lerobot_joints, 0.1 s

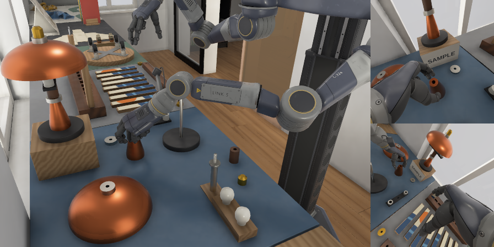R joints 97 75 -38 97 83 -106 -10, 330 -508 1069, 0 0 -100, 100 0 0, 96, tips 15 -12 123, 23 106 124, 6 106 125, -10 40 67, -21 39 60. L joints -24 69 -58 40 43 -51 50, 569 -277 857, -12 -37 -92, -95 32 0, 48, tips 16 -17 124, 24 -80 125, 6 -79 125, -10 -40 65, -21 -39 58. Torso joints 512. Base. Camera 977 381 1348, -59 -63 -51, -73 69 0
{"right_j1.pos": 96.7, "right_j2.pos": 74.8, "right_j3.pos": -37.9, "right_j4.pos": 96.9, "right_j5.pos": 83.4, "right_j6.pos": -105.6, "right_j7.pos": -9.7, "right_grip.pos": 100, "right_thumb_x.pos": 15.1, "right_thumb_y.pos": -12.3, "right_thumb_z.pos": 123.0, "right_index_x.pos": 23.3, "right_index_y.pos": 105.5, "right_index_z.pos": 124.3, "right_middle_x.pos": 6.1, "right_middle_y.pos": 106.3, "right_middle_z.pos": 125.3, "right_ring_x.pos": -9.8, "right_ring_y.pos": 39.8, "right_ring_z.pos": 66.7, "right_little_x.pos": -21.1, "right_little_y.pos": 38.8, "right_little_z.pos": 60.1, "left_j1.pos": -24.3, "left_j2.pos": 69.4, "left_j3.pos": -58.0, "left_j4.pos": 39.8, "left_j5.pos": 42.6, "left_j6.pos": -50.7, "left_j7.pos": 49.8, "left_grip.pos": 50, "left_thumb_x.pos": 15.5, "left_thumb_y.pos": -16.9, "left_thumb_z.pos": 124.2, "left_index_x.pos": 23.7, "left_index_y.pos": -80.1, "left_index_z.pos": 125.2, "left_middle_x.pos": 5.8, "left_middle_y.pos": -79.0, "left_middle_z.pos": 124.9, "left_ring_x.pos": -9.9, "left_ring_y.pos": -40.2, "left_ring_z.pos": 64.7, "left_little_x.pos": -21.5, "left_little_y.pos": -39.4, "left_little_z.pos": 58.4, "t1.pos": 511.7, "forward.pos": 0.0, "left.pos": 0.0, "turn_left.pos": 0.0}

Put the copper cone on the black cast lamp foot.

{"right_j1.pos": 96.7, "right_j2.pos": 74.7, "right_j3.pos": -37.9, "right_j4.pos": 96.9, "right_j5.pos": 83.4, "right_j6.pos": -105.6, "right_j7.pos": -9.7, "right_grip.pos": 100, "right_thumb_x.pos": 14.9, "right_thumb_y.pos": -12.0, "right_thumb_z.pos": 123.1, "right_index_x.pos": 23.1, "right_index_y.pos": 105.6, "right_index_z.pos": 124.3, "right_middle_x.pos": 6.2, "right_middle_y.pos": 106.3, "right_middle_z.pos": 125.3, "right_ring_x.pos": -9.8, "right_ring_y.pos": 39.9, "right_ring_z.pos": 66.4, "right_little_x.pos": -20.9, "right_little_y.pos": 38.8, "right_little_z.pos": 60.0, "left_j1.pos": -25.1, "left_j2.pos": 68.0, "left_j3.pos": -58.0, "left_j4.pos": 37.9, "left_j5.pos": 41.9, "left_j6.pos": -48.2, "left_j7.pos": 49.5, "left_grip.pos": 48, "left_thumb_x.pos": 14.5, "left_thumb_y.pos": -18.9, "left_thumb_z.pos": 124.2, "left_index_x.pos": 23.7, "left_index_y.pos": -76.1, "left_index_z.pos": 125.2, "left_middle_x.pos": 5.8, "left_middle_y.pos": -76.0, "left_middle_z.pos": 124.9, "left_ring_x.pos": -9.9, "left_ring_y.pos": -40.5, "left_ring_z.pos": 66.2, "left_little_x.pos": -21.3, "left_little_y.pos": -38.9, "left_little_z.pos": 60.2, "t1.pos": 511.7, "forward.pos": -0.1, "left.pos": 0.1, "turn_left.pos": 0.0}
